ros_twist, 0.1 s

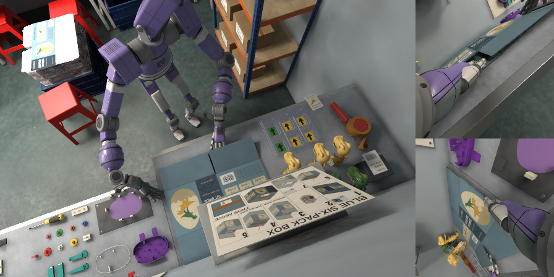R 561 -443 912, 59 80 14, 43 -15 -89, 30, tips 56 104 75, 27 143 97, 4 153 101, -18 145 97. L 549 -41 766, 10 -18 -98, -79 59 -19, 33, tips 56 -104 74, 27 -145 95, 5 -158 96, -17 -149 93. Base. Camera 914 -305 2097, -30 17 -94, 66 75 -8

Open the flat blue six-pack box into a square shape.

right_twist: {linear: {x: 0.015, y: 0.023, z: 0.000}, angular: {x: 0.00, y: 0.00, z: 0.00}}
right_gripper: {position: 0.029}
right_thumb: {thumb_x: 0.000, thumb_y: 0.000, thumb_z: 0.000}
right_index: {index_x: 0.000, index_y: 0.000, index_z: 0.000}
right_middle: {middle_x: 0.000, middle_y: 0.000, middle_z: 0.000}
right_ring: {ring_x: 0.000, ring_y: 0.000, ring_z: 0.000}
left_twist: {linear: {x: 0.000, y: 0.000, z: 0.000}, angular: {x: 0.00, y: 0.00, z: 0.00}}
left_gripper: {position: 0.018}
left_thumb: {thumb_x: 0.000, thumb_y: 0.000, thumb_z: 0.000}
left_index: {index_x: 0.000, index_y: -0.001, index_z: 0.011}
left_middle: {middle_x: 0.000, middle_y: 0.000, middle_z: 0.000}
left_ring: {ring_x: 0.000, ring_y: 0.012, ring_z: 0.003}
cmd_vel: {linear: {x: 0.000, y: 0.000}, angular: {z: 0.00}}
